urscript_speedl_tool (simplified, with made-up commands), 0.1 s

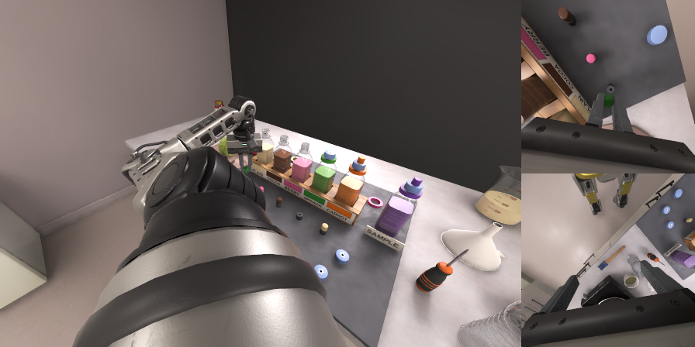R 308 82 -72, 0 100 0, -28 0 96, 110. L -51 369 527, 0 100 0, -99 0 -11, 15. Base. Head 74 37. Camera 463, 0 60 80, 100 0 0

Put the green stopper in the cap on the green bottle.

right: speedl(in_tool([0.000, 0.000, 0.000, 0.00, 0.00, 0.00]), a=5)
right: rq_move(0)
left: speedl(in_tool([0.064, -0.120, -0.181, 0.00, -0.02, -0.62]), a=5)
left: rq_move(255)
set_base([0.000, 0.000, 0.00])
set_head([0.00, 0.00])
